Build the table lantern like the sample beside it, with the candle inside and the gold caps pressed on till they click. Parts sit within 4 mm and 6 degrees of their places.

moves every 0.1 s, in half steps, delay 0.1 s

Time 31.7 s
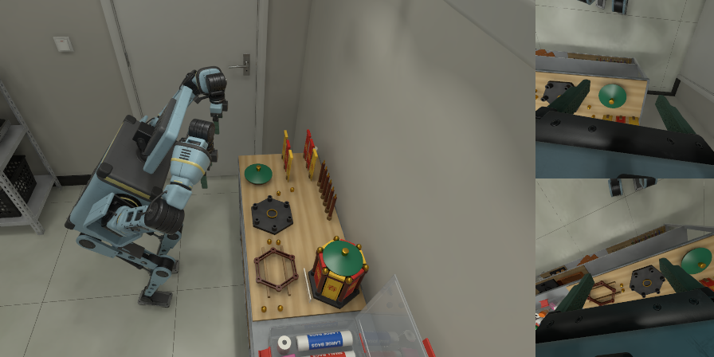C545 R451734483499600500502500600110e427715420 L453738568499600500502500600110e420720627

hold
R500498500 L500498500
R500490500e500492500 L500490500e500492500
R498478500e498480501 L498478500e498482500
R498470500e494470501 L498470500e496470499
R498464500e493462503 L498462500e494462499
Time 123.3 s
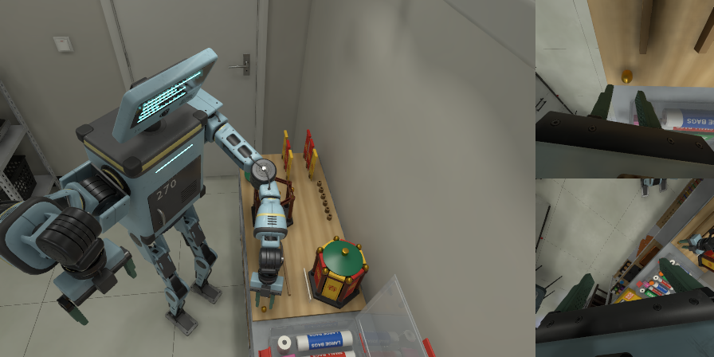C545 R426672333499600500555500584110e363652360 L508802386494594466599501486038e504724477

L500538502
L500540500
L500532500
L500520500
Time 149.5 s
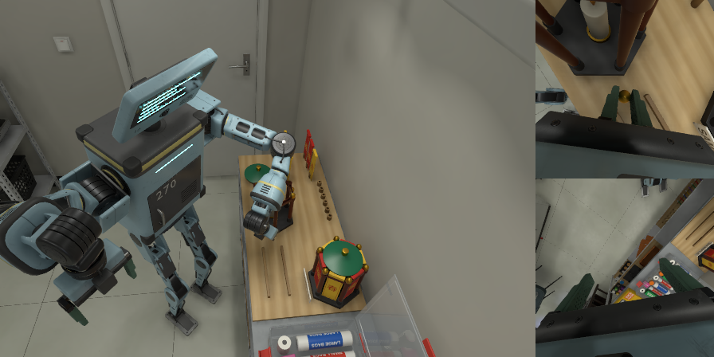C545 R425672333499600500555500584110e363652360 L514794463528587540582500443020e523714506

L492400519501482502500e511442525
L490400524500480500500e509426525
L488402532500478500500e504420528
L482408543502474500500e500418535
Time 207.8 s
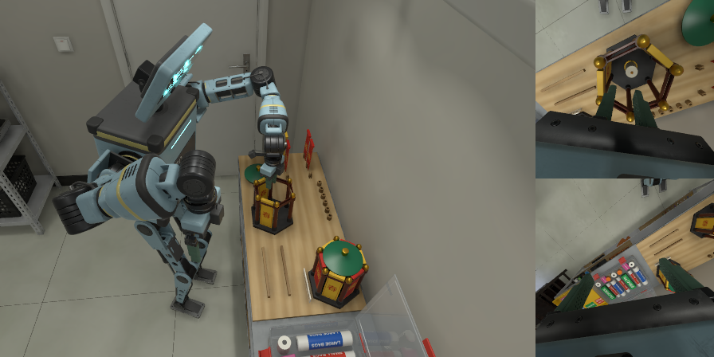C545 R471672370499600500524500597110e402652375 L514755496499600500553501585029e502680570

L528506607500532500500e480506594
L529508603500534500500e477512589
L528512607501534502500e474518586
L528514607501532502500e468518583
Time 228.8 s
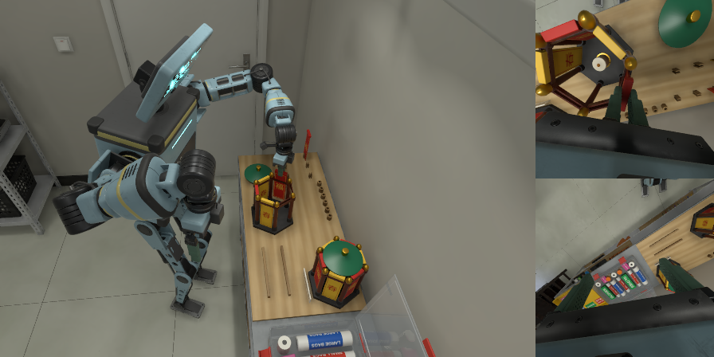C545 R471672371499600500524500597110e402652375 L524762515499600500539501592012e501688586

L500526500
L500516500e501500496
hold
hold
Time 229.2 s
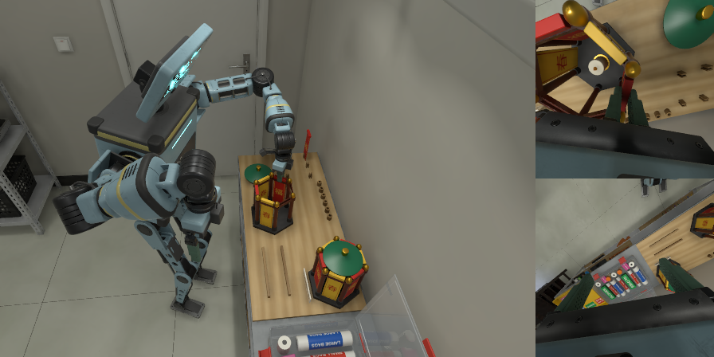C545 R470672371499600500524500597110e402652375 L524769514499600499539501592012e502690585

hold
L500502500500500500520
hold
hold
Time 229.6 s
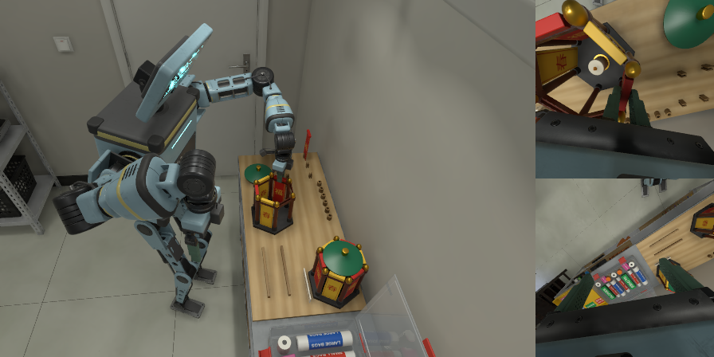C545 R471672370499600500524500597110e402652375 L524769514500600499539501592023e502690585

hold
L502494500
L502476500500498500500
L500464502500492500500
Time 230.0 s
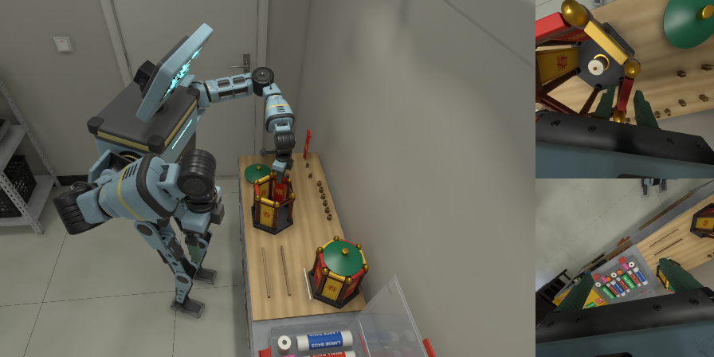C545 R471672371499600500524500597110e402652375 L524769515499600500539501592032e502690585

L499464506500480500500
L501470513500470500497
L502474519500466500500
L504478528500464500500
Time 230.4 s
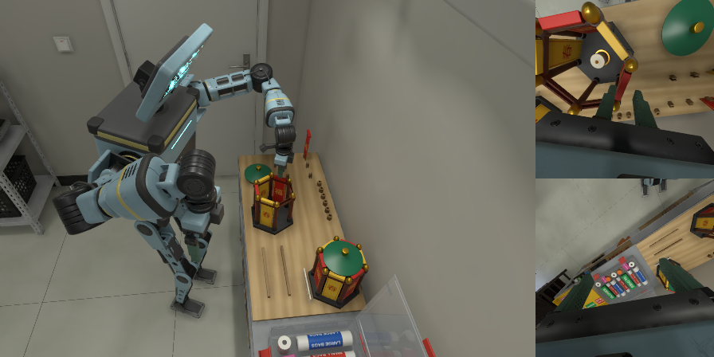C545 R470672370499600500524500597110e402652375 L524761516500600499523501597029e501687587

L504482536502462500500
L504486542501462502500e484486531
L505488548500464500500
L506490555500464500500
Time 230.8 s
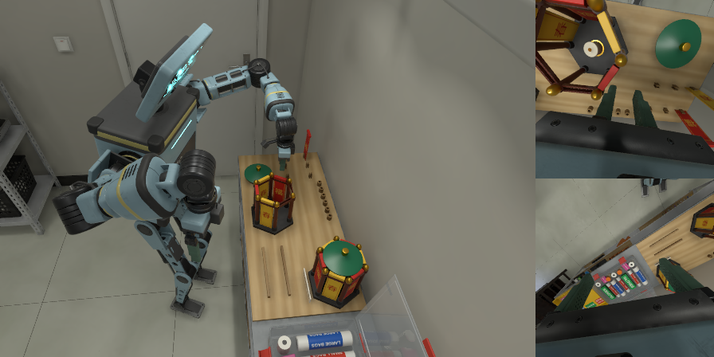C545 R470672370499600500524500597110e402652375 L526757525499600500495500600029e498685593

L504498561500464500500
L507500565500462500500
L508502570502462500500
L508504572501464502500
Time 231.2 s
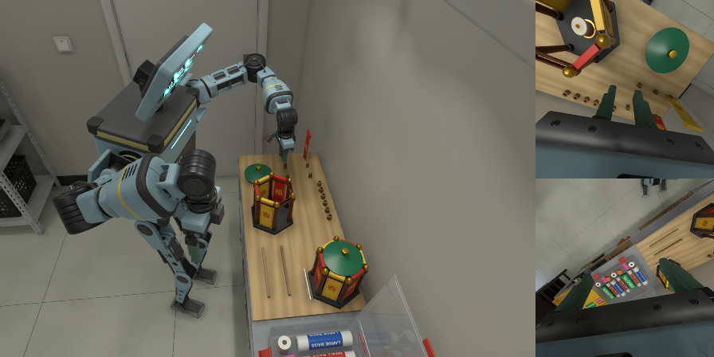C545 R471672370499600500524500597110e402652375 L527757538499600500467500595029e493685604

L507506574500464500500e470504548
L509508576500464500500e466504548
L509508576500464500500e467510546
L509506576500462500500e465510543
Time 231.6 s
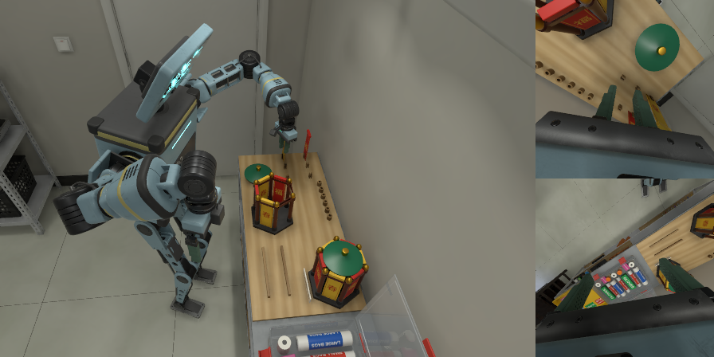C545 R471672370499600500524500597110e402652375 L529758554499600500443499582029e486686615

L507514576502462500500
L509512574502464500500
L508514572500464500500
L508514572500462500500
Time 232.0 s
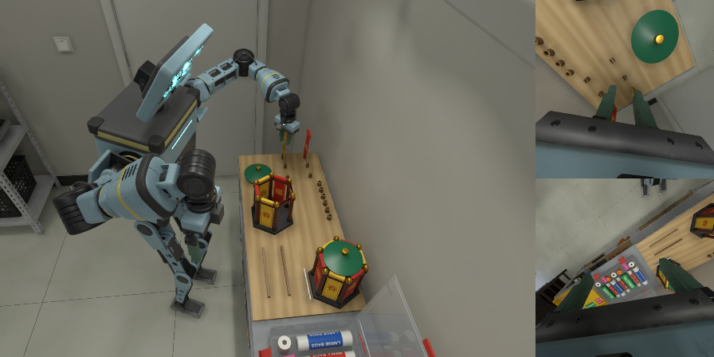C545 R471672370499600500524500597110e402652375 L531761572499600500420499561029e477690626

L507512567502464500500
L508512563502464500500
L507514557500464500500
L506512555500462500500
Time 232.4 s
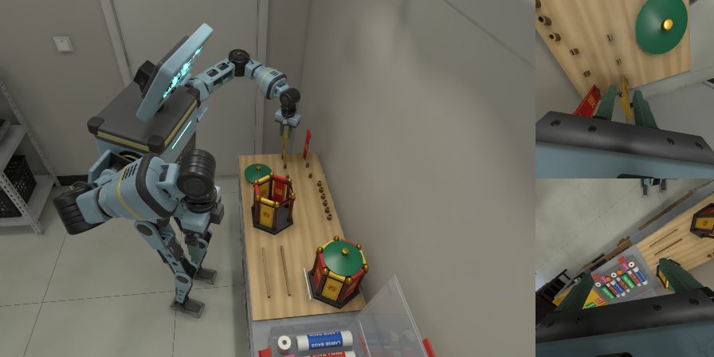C545 R471672370499600500524500597110e402652375 L532763585498600500408498540029e473693630

L505510548500462500500e485502511
L505510540502464500500
L504508534502464500500
L502508527500464500500
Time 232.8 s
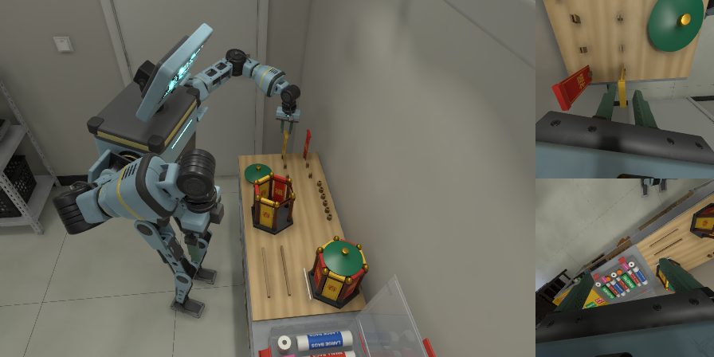C545 R470672371499600500524500597110e402652375 L533765594498600500401498513029e469694632

L502504517500468500500
L502502511500474500500
L501500504500482500500
L500500502500490500500
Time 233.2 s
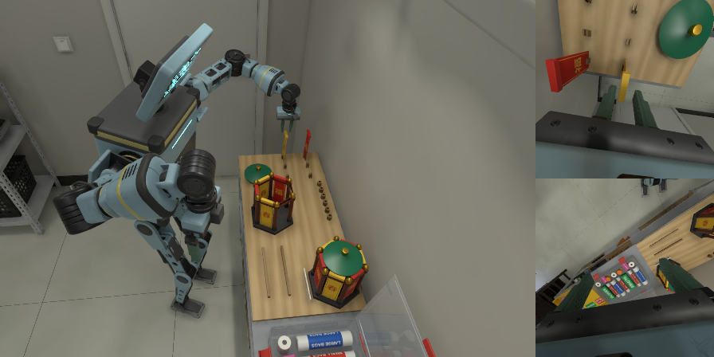C545 R471672371499600500524500597110e402652375 L534766598498600499401498489029e467695634

hold
hold
L502510500
L502520499502500500500
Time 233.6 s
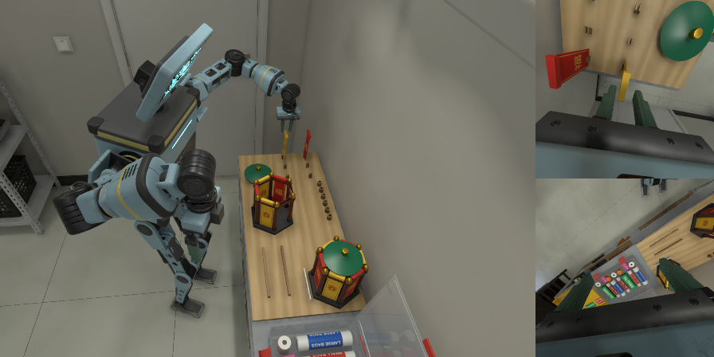C545 R471672371499600500524500597110e402652375 L534766598498600499401498488029e467695634

L500528498
L500530500
L500524502
L500516500
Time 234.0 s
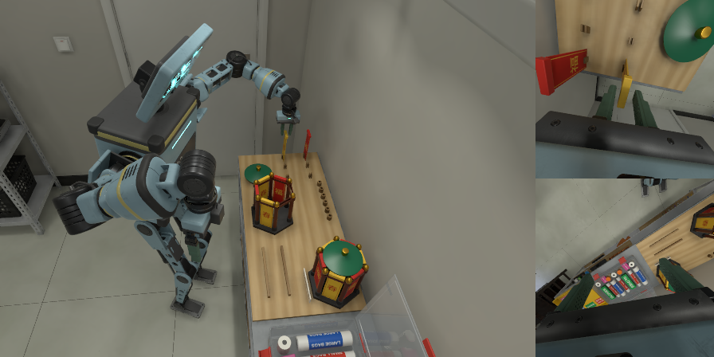C545 R471672370499600500524500597110e402652375 L534772598498600500401498488029e469696633

hold
L500502500
L500500500500500500471
hold
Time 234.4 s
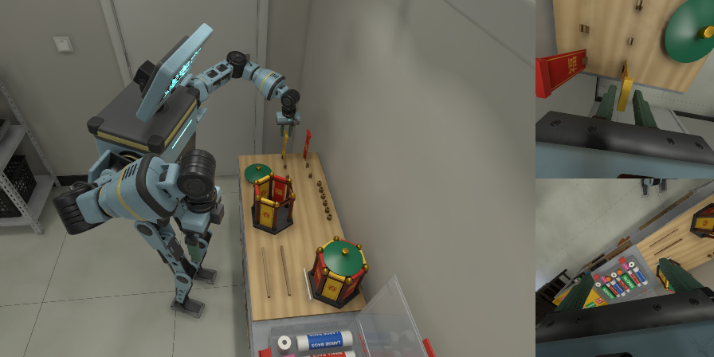C545 R471672370499600500524500597110e402652375 L534774598498600500401498488029e469697633

hold
hold
hold
hold
L500482500
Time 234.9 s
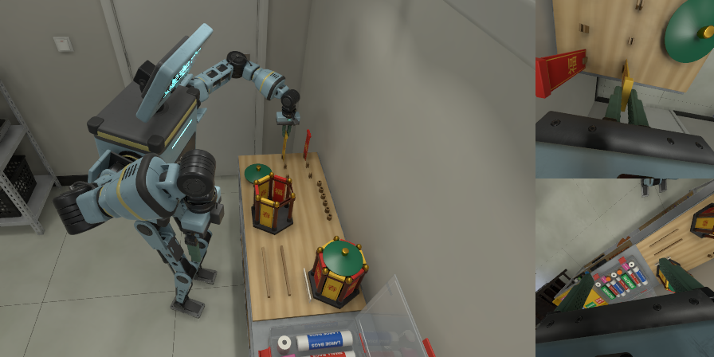C545 R471672370499600500524500597110e402652375 L534774598498600500401498488012e469697633

L500460500
L500440500500502500500
L500428498500506500500
L501416496500518500500
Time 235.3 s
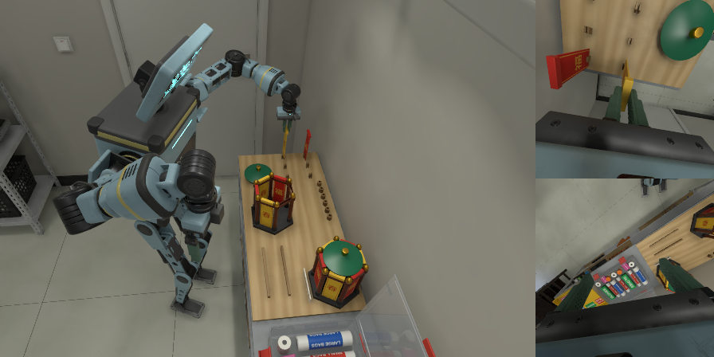C545 R471672371499600500524500597110e402652375 L534764598498600500401498489012e468696633

L501408494500530500500
L500406490500536502500
L499406485500538502500
L501410480500538500500
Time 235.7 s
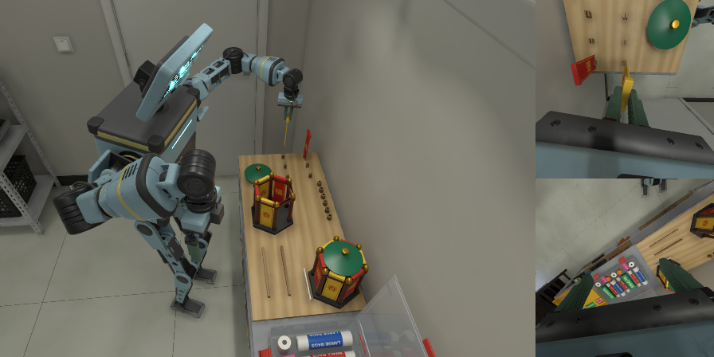C545 R470672371499600500524500597110e402652375 L534744596498600500401498511012e467692634

L502412476500538500500
L501416471500538500500e517466481
L500420467498538501500e517464479
L500424463500538500500e520466476
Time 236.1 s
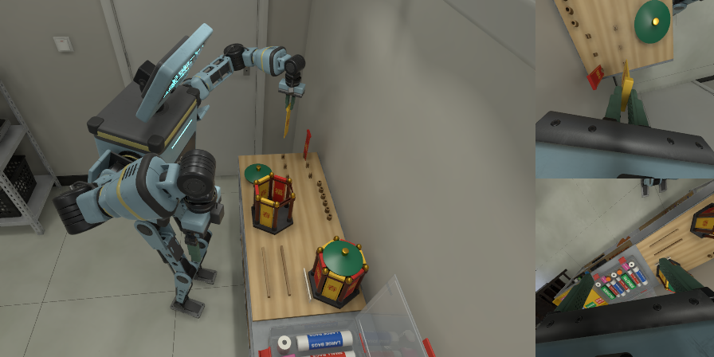C545 R471672371499600500524500597110e402652375 L534726591498600500408498539012e470686631

L501428459500538500500e520468474
L502428455500538500500e522460468
L500434455500538500500
L501438451500538500500
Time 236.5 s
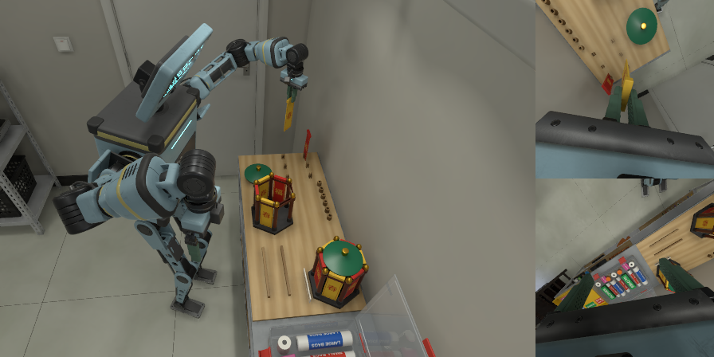C545 R471672371499600500524500597110e402652375 L534710582498600501423498564012e474678625

L502440449498538500500
L503444445498538500500
L501448445500538500500e514454458
L501454443500536500500e507442454
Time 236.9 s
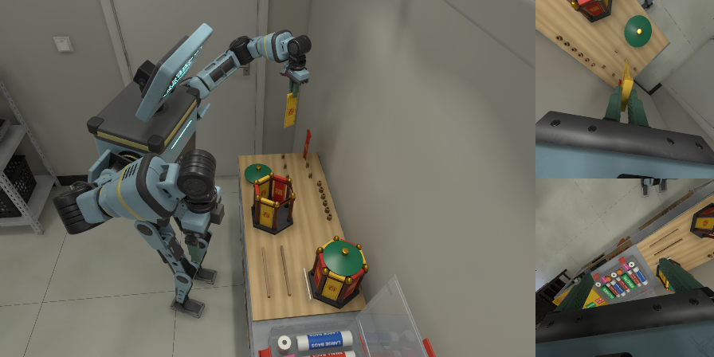C545 R471672371499600500524500597110e402652375 L535697570498600500444499583012e479671617

L502456441500536500500e507448452
L500460440500538500500e511460451
L500464440500538500500e509462451
L502468439498538500500e507466452
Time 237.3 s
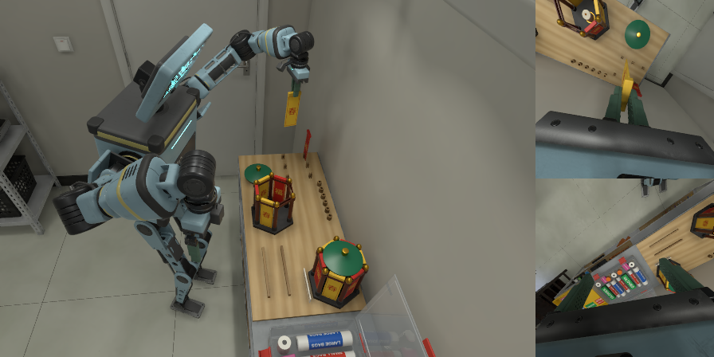C545 R470672370499600500524500597110e402652375 L535688558498600501470498595012e481661607

L502476439498538500500
L502476439498538500500
L502482439500538500500
L502490439500538500500
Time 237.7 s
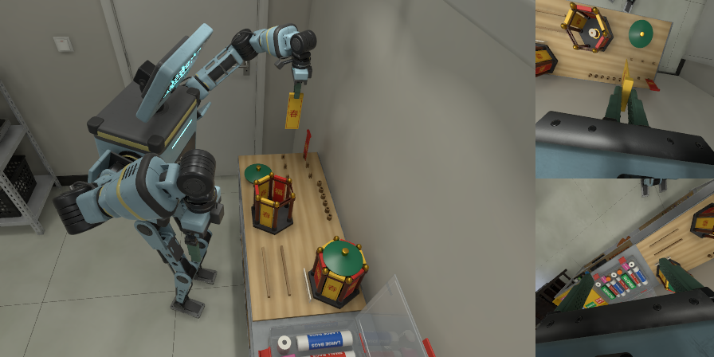C545 R470672371499600500524500597110e402652375 L535683544499600500498500600012e483655596

L500492438500538500500
L502496441500536500500
L501502443498538500500e512494456
L501508443498538500500
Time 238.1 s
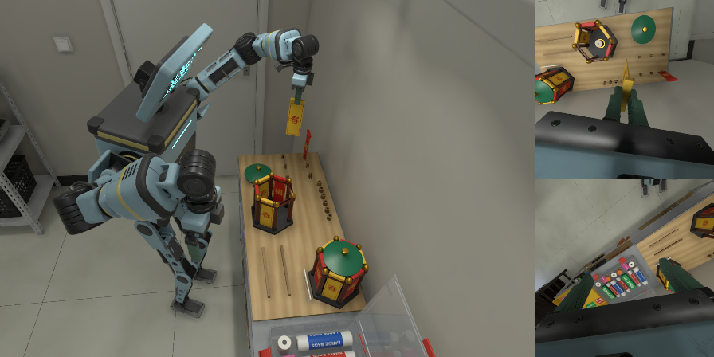C545 R471672370499600500524500597110e402652375 L535681531498600501526500597012e487654586

L501512445500538500500
L500518447500538500500
L502522449498538500500
L501530451498538500500
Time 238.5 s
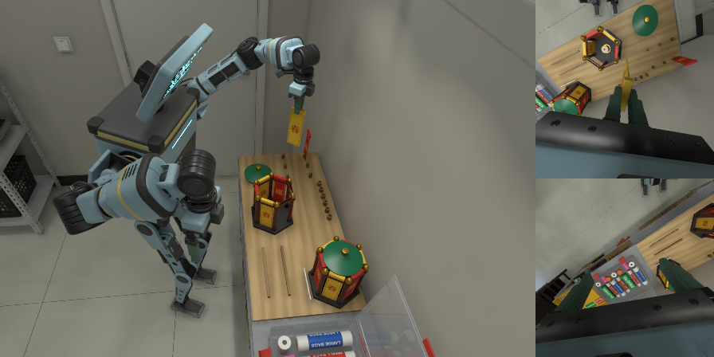C545 R471672370499600500524500597110e402652375 L535685519499600501552500585012e490655577

L501534453500538500500
L500540457500538500500e510512476
L501544459498538500500
L500550465498536500500
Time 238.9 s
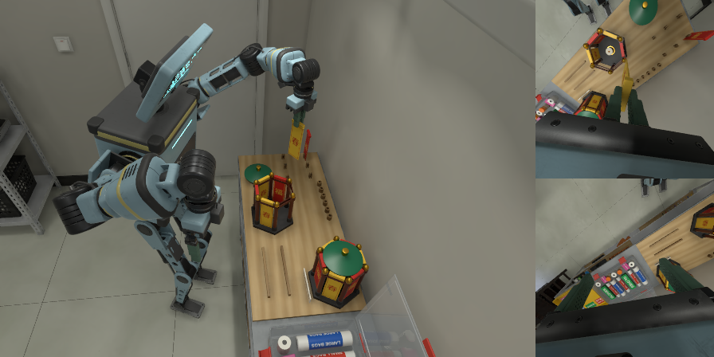C545 R470672370499600500524500597110e402652375 L535694508499600500577501564012e494659570

L501558469500536500500
L500564473500538500500
L500570475500538500500
L501576480498538500500e515532499
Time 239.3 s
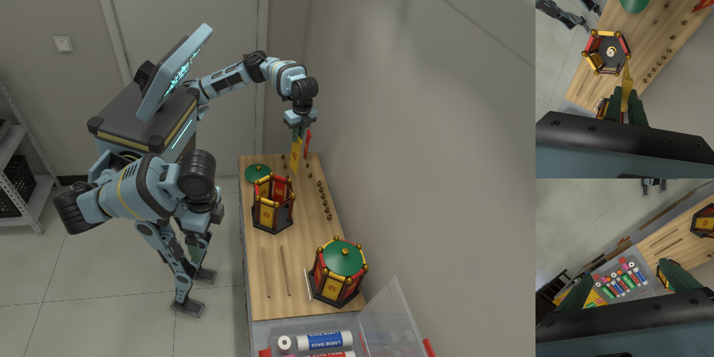C545 R471672370499600500524500597110e402652375 L535706503499600500590501543012e496664568

L502578484498536500500
L500574492500532500500
L499564496500526500500
L500534498498516500500
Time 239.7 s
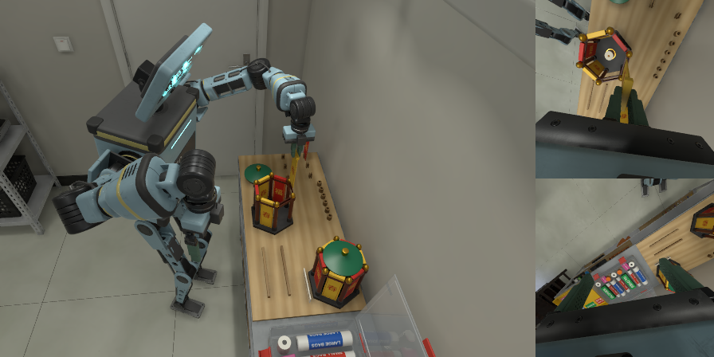C545 R471672370499600500524500597110e402652375 L535723500499600500599501517012e500674569

L500510500
hold
hold
L500508498502502500500
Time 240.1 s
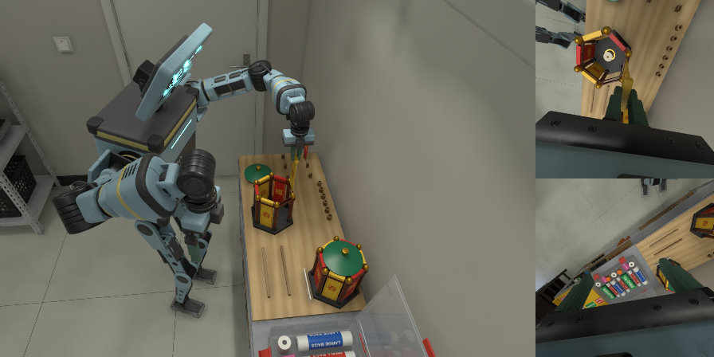C545 R470672371499600500524500597110e402652375 L535724500499600499599501514012e501674570

L500514498502504500500
hold
hold
hold
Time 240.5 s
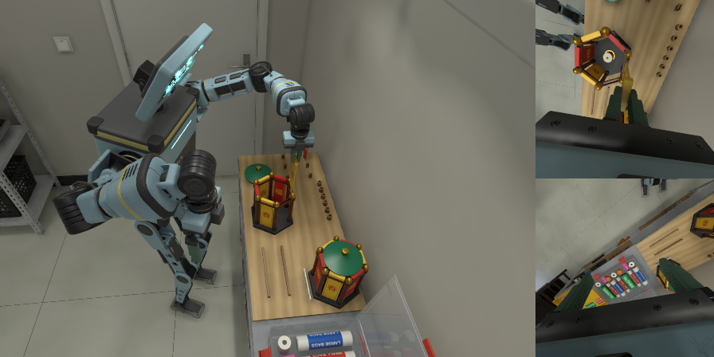C545 R471672370499600500524500597110e402652375 L535726500499600500599501513012e501675569

hold
L500506500499502498500
L500512500
L500516500498500500500
